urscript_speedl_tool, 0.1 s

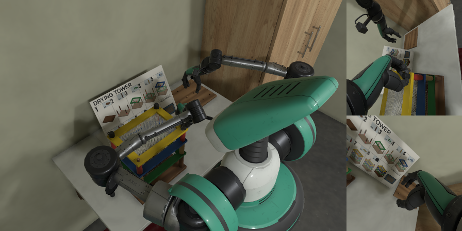R 102 873 1040, 2 100 -3, -71 4 70, 46, tips 15 16 125, 24 77 125, 6 77 125, -10 41 66, -22 39 60. L 57 843 774, -29 95 5, -15 1 -99, 10, tips 13 -34 123, 25 -59 124, 4 -59 124, -10 -43 56, -22 -41 51. Base. Camera 1139, 1 71 70, 100 -2 0

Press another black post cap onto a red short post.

speedl(in_tool([0.000, 0.000, 0.000, 0.00, 0.00, 0.00]), a=5) # right
rq_move(133) # right
set_thumb([0.000, 0.000, 0.000]) # right
set_index([0.000, 0.000, 0.000]) # right
set_middle([0.000, 0.000, 0.000]) # right
set_ring([0.000, 0.000, 0.000]) # right
set_little([0.000, 0.000, 0.000]) # right
speedl(in_tool([0.005, 0.002, 0.023, 0.00, 0.00, 0.00]), a=5) # left
rq_move(255) # left
set_thumb([-0.001, 0.016, 0.015]) # left
set_index([0.002, -0.018, 0.015]) # left
set_middle([0.002, -0.010, 0.006]) # left
set_ring([0.000, 0.000, 0.000]) # left
set_little([0.000, 0.000, 0.000]) # left
set_base([0.000, 0.000, 0.00])
